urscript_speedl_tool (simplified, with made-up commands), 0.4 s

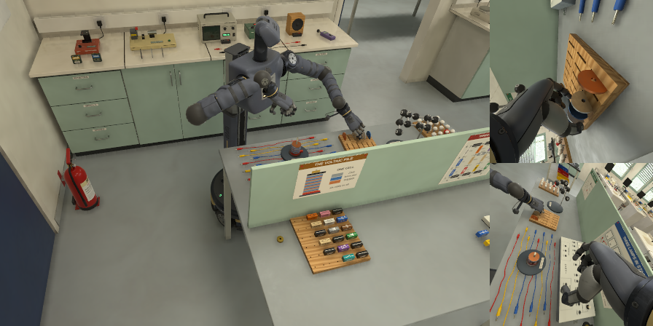R 204 889 1238, 1 99 11, 99 0 -13, 40, tips 15 9 116, 15 85 117, 7 43 74, -10 40 66, -22 39 60. L 708 1188 1484, 69 72 9, -13 0 99, 38, tips 15 -10 124, 15 -83 125, 6 -43 74, -10 -40 66, -21 -39 59. Base. Camera 1238, 2 70 71, 100 -3 0

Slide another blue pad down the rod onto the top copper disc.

right: speedl(in_tool([0.000, 0.000, 0.000, 0.00, 0.00, 0.00]), a=5)
right: rq_move(148)
right: set_thumb([0.000, 0.000, 0.000])
right: set_index([0.000, 0.000, 0.000])
right: set_middle([0.000, 0.000, 0.000])
right: set_ring([0.000, 0.000, 0.000])
right: set_little([0.000, 0.000, 0.000])
left: speedl(in_tool([0.021, 0.000, 0.022, 0.00, 0.00, 0.00]), a=5)
left: rq_move(174)
left: set_thumb([0.000, -0.012, 0.000])
left: set_index([0.000, 0.013, 0.000])
left: set_middle([0.000, 0.000, 0.000])
left: set_ring([0.000, 0.000, 0.000])
left: set_little([0.000, 0.000, 0.000])
set_base([0.000, 0.000, 0.000])
